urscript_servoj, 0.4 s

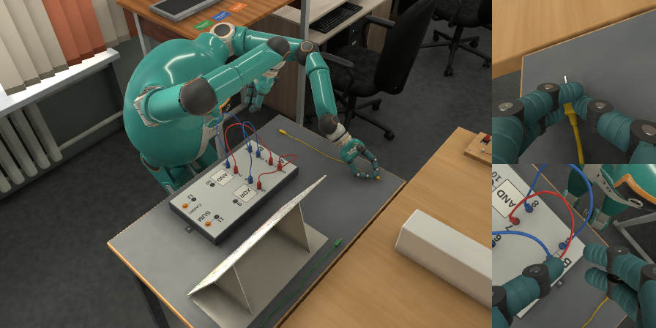R joints 140 55 -89 104 -35 93 134, 321 -60 262, -38 -2 -93, -50 85 18, 16, tips 0 -17 145, 12 16 146, -12 17 146. L joints 105 34 -97 73 -142 43 -32, 735 19 18, 78 -16 -61, -44 -82 -35, 0, tips 0 7 144, 12 -1 143, -12 -13 147. Torso joints 433. Base. Camera 823 -1053 1109, -34 62 -71, 90 43 -5
servoj([2.4449, 0.9620, -1.5604, 1.8237, -0.6172, 1.6311, 2.3312]) # right
rq_move(222) # right
set_thumb([0.000, -0.017, 0.145]) # right
set_index([0.012, 0.016, 0.146]) # right
set_middle([-0.012, 0.017, 0.146]) # right
servoj([1.8307, 0.6010, -1.6981, 1.2715, -2.4729, 0.7525, -0.5553]) # left
rq_move(255) # left
set_thumb([0.000, 0.007, 0.144]) # left
set_index([0.012, -0.001, 0.143]) # left
set_middle([-0.012, -0.013, 0.147]) # left
set_torso([0.433])
set_base([0.000, 0.000, 0.0000])

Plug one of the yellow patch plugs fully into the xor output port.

servoj([2.4435, 0.9589, -1.5613, 1.8209, -0.6143, 1.6297, 2.3344]) # right
set_index([0.012, 0.015, 0.146]) # right
servoj([1.8738, 0.6380, -1.6890, 1.3205, -2.4162, 0.7796, -0.5885]) # left
set_thumb([0.000, -0.005, 0.138]) # left
set_index([0.012, 0.004, 0.141]) # left
set_middle([-0.012, 0.005, 0.140]) # left
set_base([0.000, 0.000, -0.0002])
